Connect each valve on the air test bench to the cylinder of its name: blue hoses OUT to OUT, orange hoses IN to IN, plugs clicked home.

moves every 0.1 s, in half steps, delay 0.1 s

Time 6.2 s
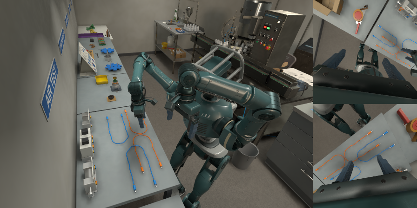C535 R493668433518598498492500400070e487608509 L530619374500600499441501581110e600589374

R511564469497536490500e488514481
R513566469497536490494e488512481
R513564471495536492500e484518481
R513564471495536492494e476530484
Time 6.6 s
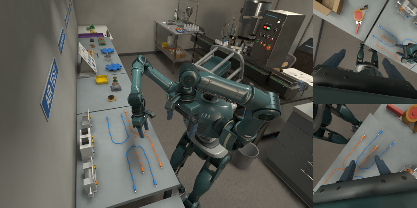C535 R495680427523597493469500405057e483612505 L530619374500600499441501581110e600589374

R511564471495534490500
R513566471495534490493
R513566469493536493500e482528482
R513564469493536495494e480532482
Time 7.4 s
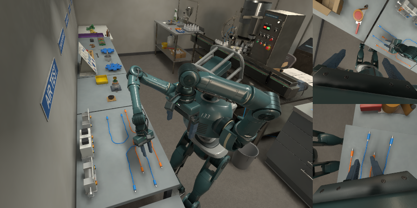C535 R500709413524593471423500436032e475625496 L530619375500600499441501581110e600589374

R518562456494536497500e491534451
R521560448494538499500e498532438
R523552444496534498500e501536432
R523544446498530498500e500540440
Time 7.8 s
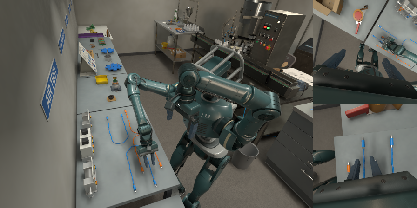C535 R504723404517591462409500459029e473632486 L530619374500600499441501581110e600589374

R518532454498524500500e499540454
R511522469498518500500
R504510483
R501502494
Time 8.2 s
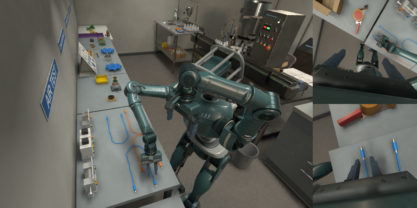C535 R508729395511591459404500473029e473639475 L530619374500600499441501581110e600589374

hold
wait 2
R505510493
R511524485500498500500
R514538481500496500500
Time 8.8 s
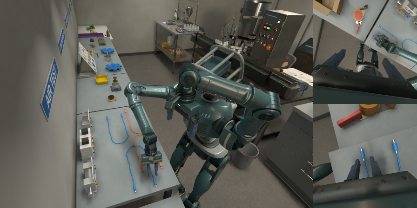C535 R508730394511591459404500473029e474640474 L530619375500600499441501581110e600589374

R514544483500496500500
R509540489
R503530494
R502516498
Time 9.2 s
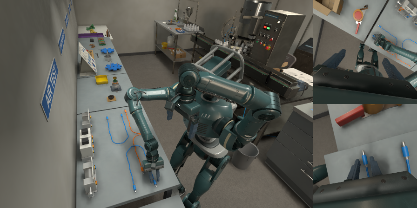C535 R511738391512591459404500471029e475646468 L530619374500600499441501581110e600589374

hold
R502508500502500500471
hold
R500510498
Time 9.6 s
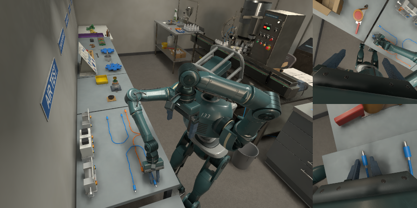C535 R511739391513591459404500471027e475647468 L530619375500600499441501581110e600589374

hold
hold
hold
hold
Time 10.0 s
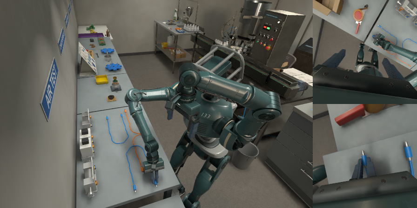C535 R512739391513591460404500471012e475647467 L530619375500600499441501581110e600589374

hold
R494490501500502500500e500486504
R488470501500506500500
R486440501500512500500
R482418506500516502500
R475404507500520502500
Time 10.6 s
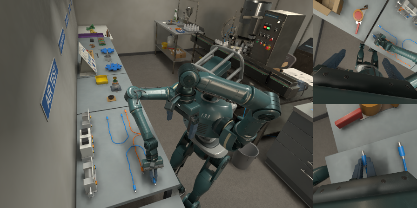C535 R510735390511591459404500474011e475643470 L530619374500600499441501581110e600589374

R465408509500524500500e504438544
R453428515500530498500
R443454516500534500500
R437480516500536500500
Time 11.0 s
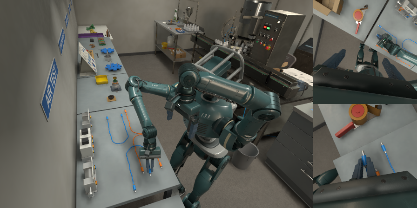C535 R502715393503591458400500493011e475631478 L530619374500600499441501581110e600589374

R435496516500536500500
R435504518502536500500
R434502519502536500500
R435502518500536502500e499492514
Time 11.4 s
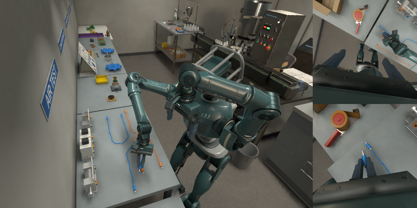C535 R489712397492591459402500519011e474629484 L530619374500600499441501581110e600589374

R436502520500538502500
R435502518500538500500e492514519
R434502519500536500500e488524521
R435504518500536500500
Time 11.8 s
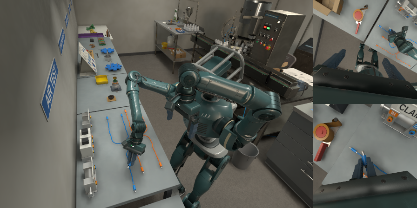C535 R475712401481591462411500545011e473630488 L530619374500600499441501581110e600589374

R435502518500536502500
R436504520500536502500
R435502518500536500500e495514507
R435506518500536500500e491524507
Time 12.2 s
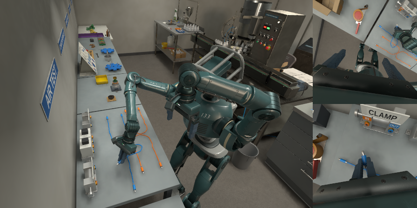C535 R463713404472591468424500564011e472632490 L530619374500600499441501581110e600589374

R437510518500538500500
R442526520500536500500
R446542519500536500500
R453556517500532502500
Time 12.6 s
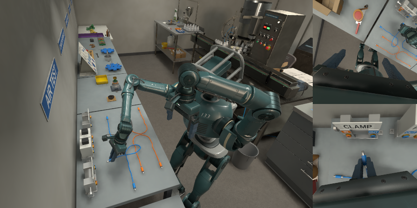C535 R448716408465591477447500585012e471637490 L530619375500600499441501581110e600589374

R463558514500528502500e490550485
R475550511500522500500e491550491
R483536510500516500500e495532492
R492518505e499510494
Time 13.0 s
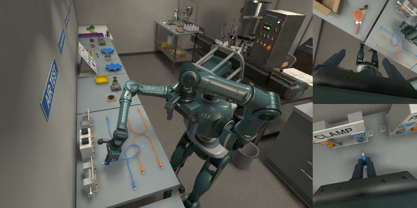C535 R440726411460591485464500593012e469646487 L530619374500600499441501581110e600589374

hold
R500500500500500500500
hold
hold
hold
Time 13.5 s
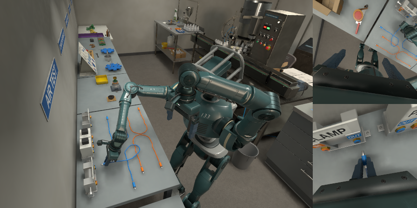C535 R439730412460591487469500595012e469647487 L530619375500600499441501581110e600589374

hold
R485500485500498500500
R471500473
R474502476500498500500
R483502490
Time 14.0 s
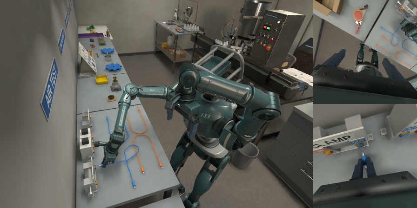C535 R436730409460591487468500595012e469649484 L530619375500600499441501581110e600589374

R487500495
R487498495
R490500497
R486500497
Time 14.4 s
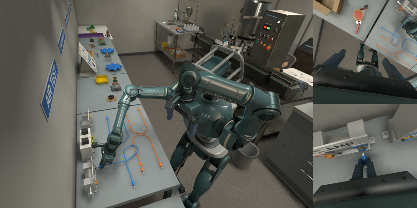C535 R433730407461591487467500595012e469650482 L530619375500600499441501581110e600589374

R486500497498500504500
hold
hold
hold
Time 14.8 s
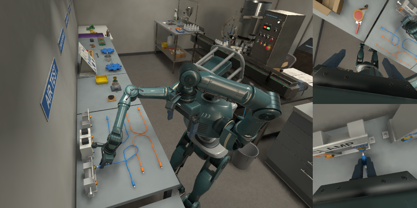C535 R433730408460591487467500595012e469650482 L530619375500600499441501581110e600589374

R496500500
R506500503498500502500
R517500506
R523498508
R515498505
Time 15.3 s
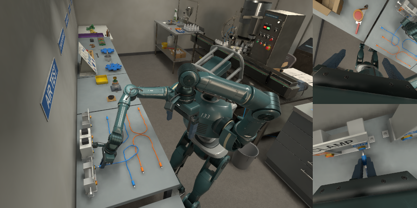C535 R434730408460590486467500594012e469649483 L529619374500600499441501581110e600589374

hold
hold
hold
hold
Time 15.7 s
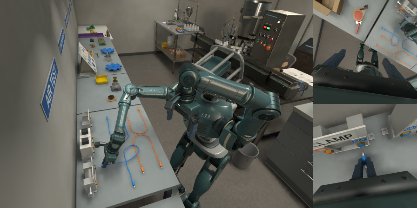C535 R436730409459590486467500595012e469649484 L530619375500600499441501581110e600589374

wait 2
R496498498
R490494497
R488496497
R487498495
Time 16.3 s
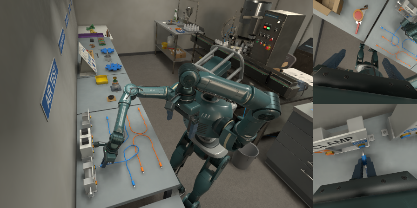C535 R435729408460590486467500595012e469649484 L530619375500600499441501581110e600589374

R487500495
R487500495
R490500497
R490500497
